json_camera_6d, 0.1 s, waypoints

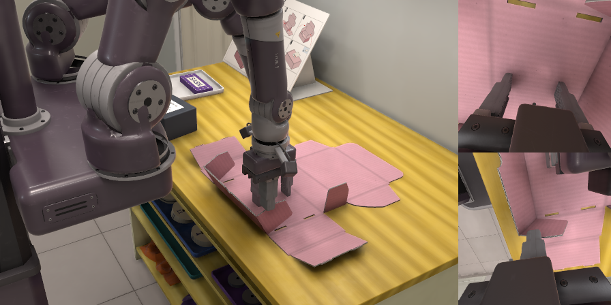R 79 102 1101, 1 86 51, 86 -26 44, 0. L 99 98 1254, 1 86 51, -86 26 -43, 70. Base. Camera 737, -1 -86 -51
{"right": {"position": [0.079, 0.102, 1.101], "rotation": [-0.511, -0.432, 0.743, 0.860, -0.264, 0.437], "gripper": 0.000}, "left": {"position": [0.099, 0.098, 1.254], "rotation": [0.504, 0.433, -0.747, -0.864, 0.262, -0.431], "gripper": 0.070}, "base": [0.000, 0.000, 0.000]}

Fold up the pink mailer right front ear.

{"right": {"position": [0.091, 0.100, 1.107], "rotation": [-0.512, -0.430, 0.744, 0.859, -0.275, 0.432], "gripper": 0.000}, "left": {"position": [0.096, 0.108, 1.260], "rotation": [0.497, 0.438, -0.750, -0.868, 0.256, -0.425], "gripper": 0.070}, "base": [0.000, 0.000, 0.000]}
